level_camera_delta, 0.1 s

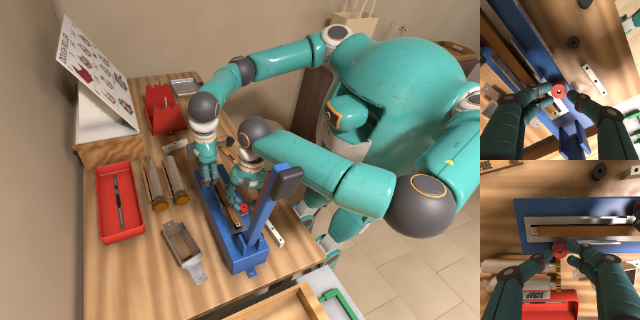R -63 548 519, 0 100 0, 44 0 -90, 21, tips 0 -20 145, 12 18 146, -12 18 146. L 52 549 426, 0 100 0, 98 0 -21, 21, tips 0 19 145, 12 -20 146, -12 -17 146. Base. Camera 654, 5 67 74, 100 -7 0

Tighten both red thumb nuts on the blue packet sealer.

R500503500500460500504t500499500i500503500m500502500 L501502500500453500504t500502500i500499500m500496500 B500500500
